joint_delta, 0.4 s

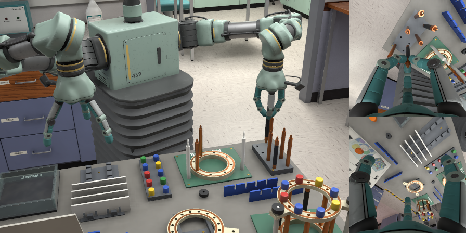R joints 119 60 -95 100 -124 137 80, 443 -362 272, 0 0 -100, 0 100 0, 142, tips 0 -82 147, 71 41 147, -71 41 147. L joints 100 43 -88 103 -122 119 -21, 492 216 165, 1 0 -100, 75 -66 0, 7, tips 0 11 146, 9 -5 146, -10 -6 146. Torso joints 294. Base. Camera 1258 -588 730, -76 46 -47, 53 85 -3

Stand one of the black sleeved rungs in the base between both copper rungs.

L485381550562503521662493t500490495i486508492m514508492 B500500500
